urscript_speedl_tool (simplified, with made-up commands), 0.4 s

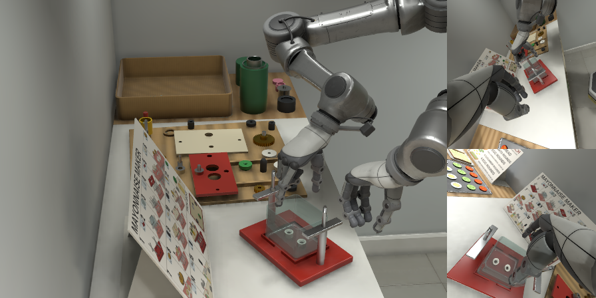R 160 775 1189, -5 100 -3, -83 -6 -55, 62, tips 10 -4 134, 17 103 135, 6 47 80, -11 44 71. L 260 677 955, 0 100 0, 60 0 -80, 14, tips 16 -35 134, 25 -66 135, 6 -66 135, -11 -66 131. Base. Camera 925, 0 49 87, 100 0 0

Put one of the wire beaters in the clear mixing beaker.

right: speedl(in_tool([-0.177, 0.046, -0.066, 0.03, 0.00, -0.03]), a=5)
right: rq_move(157)
right: set_thumb([0.005, 0.031, -0.013])
right: set_index([0.000, -0.035, -0.021])
right: set_middle([0.000, 0.000, 0.000])
right: set_ring([0.000, 0.000, 0.000])
left: speedl(in_tool([0.000, 0.000, 0.000, 0.00, 0.00, 0.00]), a=5)
left: rq_move(220)
left: set_thumb([0.000, 0.000, 0.000])
left: set_index([0.000, 0.000, 0.000])
left: set_middle([0.000, 0.000, 0.000])
left: set_ring([0.000, 0.000, 0.000])
set_base([0.000, 0.000, 0.000])
